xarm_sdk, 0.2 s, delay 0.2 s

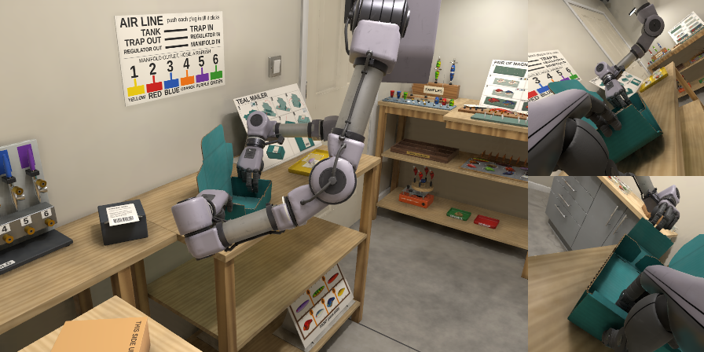R 391 -93 37, 0 2 -100, 3 100 2, 3, tips 16 33 124, 21 51 125, 5 51 124, -12 43 55, -28 40 51. L 394 227 86, 3 -53 -85, -4 85 -53, 57, tips 15 -11 124, 24 -83 125, 5 -83 125, -11 -40 66, -27 -38 60. Base. Camera 50 1217 638, 21 -90 -38, -97 -23 0
right.set_servo_cartesian([390.9, -92.9, 36.9, 179.1, 0.1, 178.1])
right.set_gripper_position(28)
right.move_thumb(15.6, 32.6, 123.6)
right.move_index(20.7, 50.5, 124.5)
right.move_middle(5.0, 51.0, 123.7)
right.move_ring(-11.8, 43.2, 54.8)
right.move_little(-27.7, 40.2, 51.2)
left.set_servo_cartesian([393.9, 227.4, 86.4, -148.0, 0.2, -177.3])
left.set_gripper_position(506)
left.move_thumb(15.0, -11.0, 124.2)
left.move_index(23.8, -82.9, 125.5)
left.move_middle(5.0, -83.4, 124.9)
left.move_ring(-11.3, -39.9, 65.8)
left.move_little(-27.0, -37.5, 59.5)
base.move(0.0, 0.0, 0.0)

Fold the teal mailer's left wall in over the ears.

right.set_servo_cartesian([390.1, -92.4, 28.0, 179.1, -0.1, 177.9])
right.set_gripper_position(2)
right.move_thumb(19.1, 65.2, 108.8)
right.move_index(19.7, 34.9, 116.8)
right.move_middle(5.0, 37.5, 116.0)
right.move_ring(-11.7, 43.2, 56.3)
right.move_little(-27.5, 40.3, 51.1)
left.set_servo_cartesian([393.6, 174.4, 104.5, -147.9, -0.2, -179.2])
left.set_gripper_position(507)
left.move_thumb(15.1, -10.8, 124.2)
left.move_index(24.2, -83.4, 125.5)
left.move_middle(5.0, -83.9, 125.1)
left.move_ring(-11.5, -40.1, 65.8)
left.move_little(-27.1, -37.6, 58.9)
base.move(0.1, -0.1, 0.0)
